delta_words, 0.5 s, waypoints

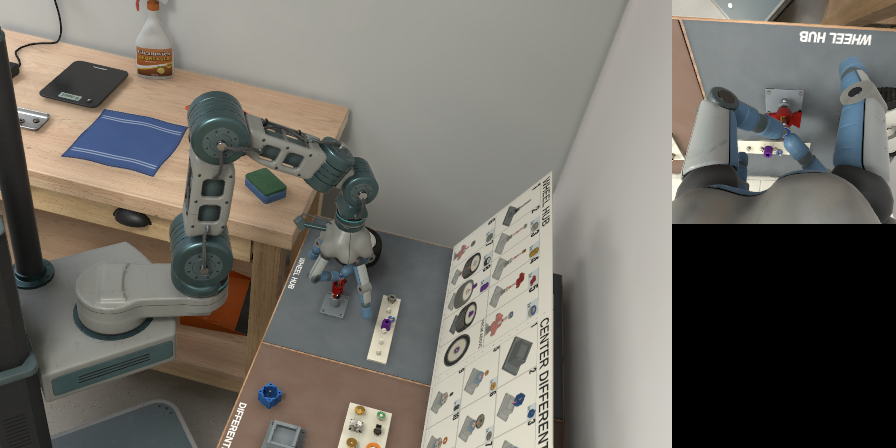R 139 1070 1125, 0 100 0, 82 0 57, 7, tips 0 -13 127, 97 0 156, 0 13 127, -99 0 155. Base. Camera 1143, 8 63 77, 99 -12 0

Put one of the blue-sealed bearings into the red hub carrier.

R down 17 tipaway 0 close 7t500502499i500500500m500498498r500500500 B500500500
